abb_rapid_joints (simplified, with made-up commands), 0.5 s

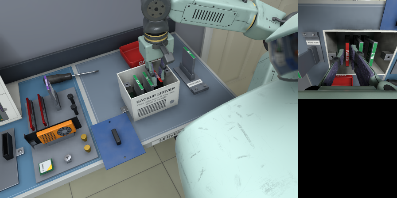R joints 61 106 -62 122 119 -104 69, 575 28 101, 0 0 -100, 0 100 0, 18. Torso joints 561. Camera 104 249 611, 60 -24 -77, -42 -91 -4
MoveAbsJ [60.7,105.8,-61.9,121.9,118.8,-104.0,68.6], v10, fine, tool0;
g_MoveTo 17.6;
Set_torso [560.9];

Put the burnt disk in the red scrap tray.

MoveAbsJ [60.7,105.5,-62.2,122.2,118.5,-103.8,68.6], v10, fine, tool0;
g_MoveTo 0.0;
